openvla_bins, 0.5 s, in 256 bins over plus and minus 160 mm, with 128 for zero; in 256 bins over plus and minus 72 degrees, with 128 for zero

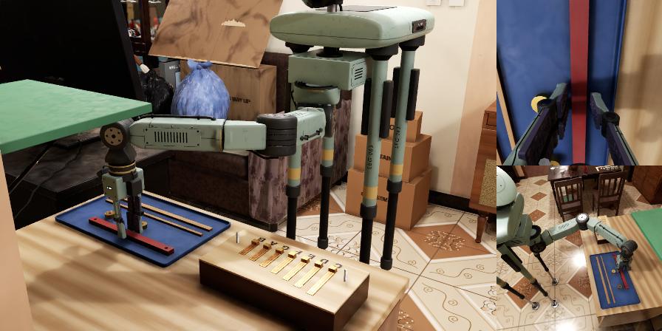R -295 153 1238, 1 94 35, -58 29 -76, 29. Base. Camera 612, 0 -93 -35

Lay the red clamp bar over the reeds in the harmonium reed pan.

128 129 129 128 128 128 0 128 128 128
